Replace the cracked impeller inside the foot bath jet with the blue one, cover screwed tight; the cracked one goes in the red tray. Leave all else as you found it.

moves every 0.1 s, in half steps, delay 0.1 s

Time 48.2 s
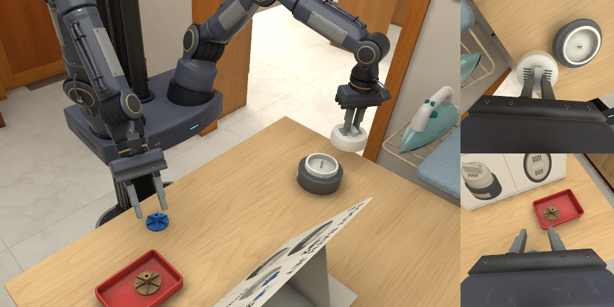C539 R463662397532575442412500452044e413554466 L588658473500600500402500480015e527576518

R496530555503488502500
R497528533502494501500
R499522514
R498512506
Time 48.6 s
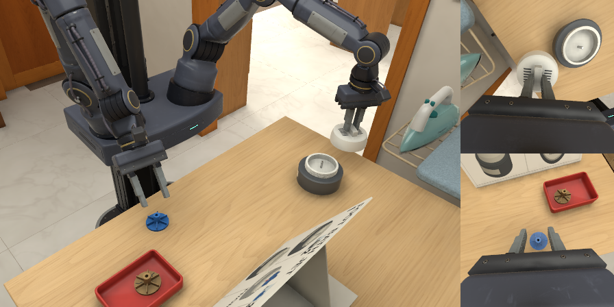C539 R462668410536576446417499444044e408555464 L588658473500600500402500480015e527576518

hold
hold
hold
R499520502
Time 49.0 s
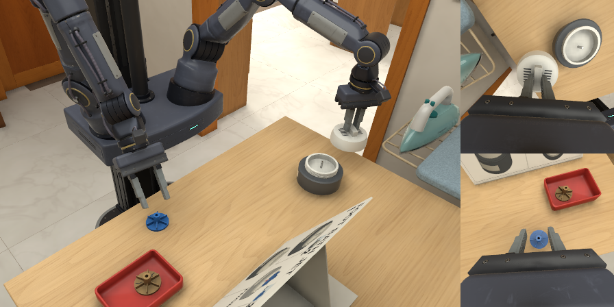C539 R462669410536577446417500444044e409555462 L588658473500600500402500480015e527576518

R497540500
R497548500
R499542502
R498532503
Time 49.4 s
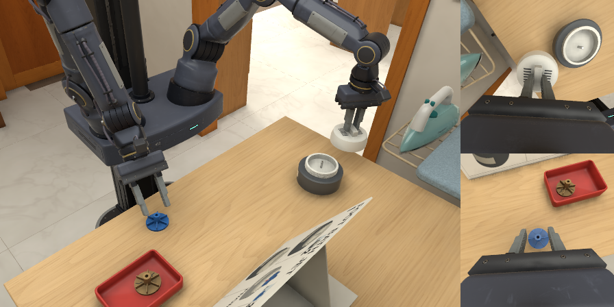C539 R462676410536577446417499444044e414559454 L588658473500600500402500480015e527576518

R499522504
R500510503
R499502502
hold
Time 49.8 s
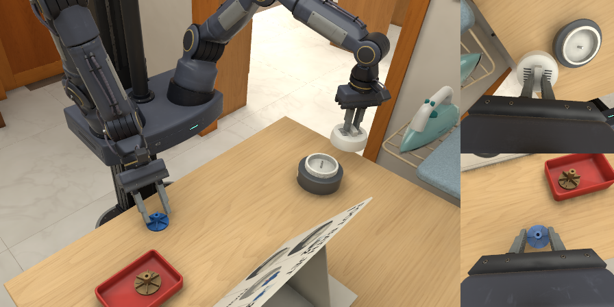C539 R462682410536577446417500444044e418562449 L588658473500600500402500480015e527576518

hold
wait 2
R499500502501500498460
R499500502501500498460
R500498500500500500460
